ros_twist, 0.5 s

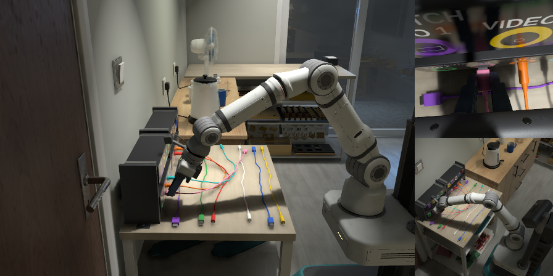R 729 137 61, 49 -2 -87, -6 -100 0, 16. Base. Camera 637 1154 624, -2 -93 -36, -100 2 -1

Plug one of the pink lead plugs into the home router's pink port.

twist: {linear: {x: 0.016, y: -0.001, z: 0.001}, angular: {x: 0.00, y: 0.00, z: 0.00}}
gripper: {position: 0.000}
cmd_vel: {linear: {x: 0.000, y: 0.000}, angular: {z: 0.000}}
